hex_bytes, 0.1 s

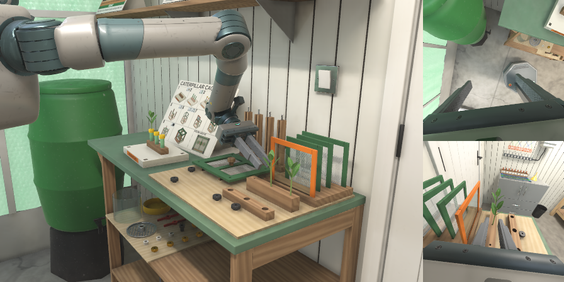R 150 350 1031, 49 47 -73, -83 0 -56, 26. L -772 118 1493, 0 100 0, 86 0 -52, 128. Base. Camera 456, 0 26 96, 100 0 0

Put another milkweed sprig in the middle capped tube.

80280386D800800800CBF800800800800800800000800800800
